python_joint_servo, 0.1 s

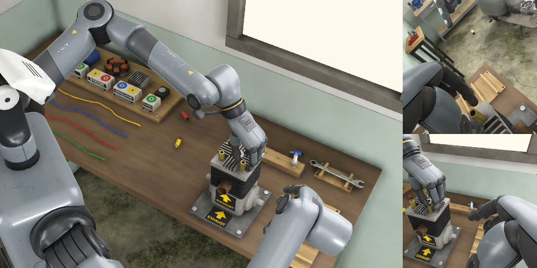R joints 22 72 6 108 112 -81 15, 514 -277 279, -27 49 -83, 88 48 0, 71, tips 16 -13 122, 29 105 124, 6 44 75, -13 40 66. L joints 103 50 -89 104 108 -42 1, 554 -73 216, 0 0 -100, -33 94 0, 11, tips 17 -27 124, 25 -65 125, 6 -44 72, -13 -40 64. Torso joints 603. Base. Camera 13 -780 1219, 35 60 -72, 87 -48 2
right.servo_j([0.385, 1.255, 0.112, 1.893, 1.951, -1.422, 0.259])
right.gripper.move(0.071)
right.move_thumb(0.016, -0.013, 0.122)
right.move_index(0.029, 0.105, 0.124)
right.move_middle(0.006, 0.044, 0.075)
right.move_ring(-0.013, 0.040, 0.066)
left.servo_j([1.805, 0.866, -1.557, 1.807, 1.880, -0.726, 0.022])
left.gripper.move(0.011)
left.move_thumb(0.017, -0.027, 0.124)
left.move_index(0.025, -0.065, 0.125)
left.move_middle(0.006, -0.044, 0.072)
left.move_ring(-0.013, -0.040, 0.064)
torso.move(0.603)
base.move(0.000, 0.000, 0.000)

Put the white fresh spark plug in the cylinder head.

left.servo_j([1.806, 0.866, -1.556, 1.805, 1.882, -0.727, 0.021])
left.gripper.move(0.010)
left.move_thumb(0.017, -0.028, 0.124)
left.move_middle(0.006, -0.044, 0.074)
left.move_ring(-0.013, -0.040, 0.066)
